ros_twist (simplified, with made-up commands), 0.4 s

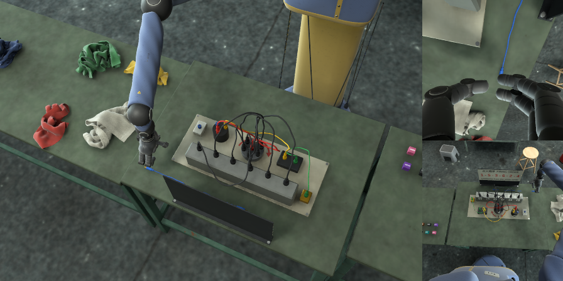R 923 -502 966, 2 -12 -99, 99 10 1, 14, tips 0 -19 158, 15 18 160, -15 17 160. Base. Camera 1499 219 2623, -39 -27 -88, -41 91 -9

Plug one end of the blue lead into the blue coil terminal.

twist: {linear: {x: 0.082, y: 0.000, z: -0.170}, angular: {x: -0.02, y: -0.04, z: -0.24}}
gripper: {position: 0.014}
thumb: {thumb_x: 0.000, thumb_y: 0.000, thumb_z: 0.000}
index: {index_x: 0.000, index_y: 0.000, index_z: 0.000}
middle: {middle_x: 0.000, middle_y: 0.000, middle_z: 0.000}
cmd_vel: {linear: {x: 0.000, y: 0.000}, angular: {z: -0.002}}
